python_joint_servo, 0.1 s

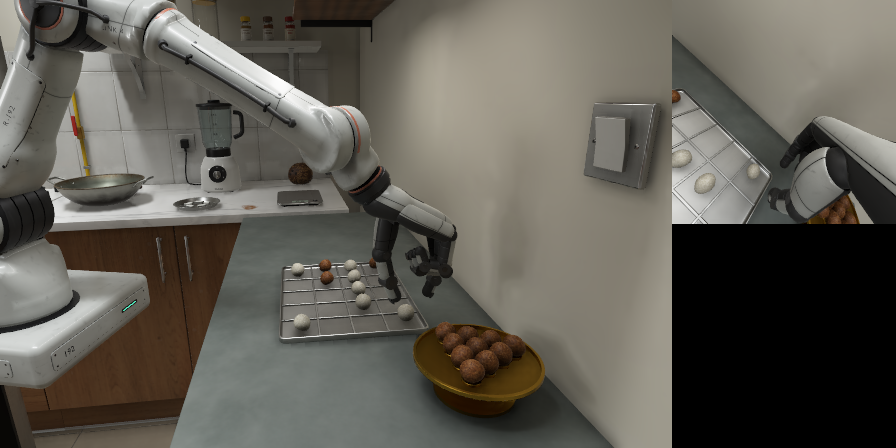R joints -1 26 95 24 31 -57, 742 81 85, 2 -1 -100, 91 42 1, 22, tips 21 36 177, 22 97 178, 9 62 105, -14 57 94, -30 55 84. Torso joints 533. Base. Camera 727 -586 397, -16 94 -29, 99 16 -2
arm.servo_j([-0.013, 0.458, 1.653, 0.413, 0.547, -0.991])
arm.gripper.move(0.022)
arm.move_thumb(0.021, 0.036, 0.177)
arm.move_index(0.022, 0.097, 0.178)
arm.move_middle(0.009, 0.062, 0.105)
arm.move_ring(-0.014, 0.057, 0.094)
arm.move_little(-0.030, 0.055, 0.084)
torso.move(0.533)
base.move(0.000, 0.000, 0.000)

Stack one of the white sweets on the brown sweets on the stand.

arm.servo_j([-0.072, 0.437, 1.713, 0.340, 0.455, -0.776])
arm.move_index(0.021, 0.096, 0.178)
arm.move_ring(-0.014, 0.057, 0.093)
